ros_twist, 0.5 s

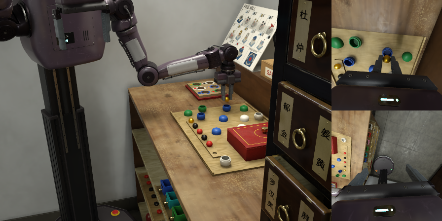R 523 -125 1341, 0 0 -100, 0 -100 0, 110. L 312 618 938, 0 0 -100, 38 92 0, 23. Base. Camera 1365 -494 1521, -74 54 -39, 60 80 -4

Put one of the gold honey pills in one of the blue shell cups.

right_twist: {linear: {x: 0.000, y: 0.000, z: 0.000}, angular: {x: 0.00, y: 0.00, z: 0.00}}
right_gripper: {position: 0.110}
left_twist: {linear: {x: -0.003, y: 0.006, z: -0.011}, angular: {x: 0.00, y: 0.00, z: 0.00}}
left_gripper: {position: 0.021}
cmd_vel: {linear: {x: 0.000, y: 0.000}, angular: {z: 0.000}}
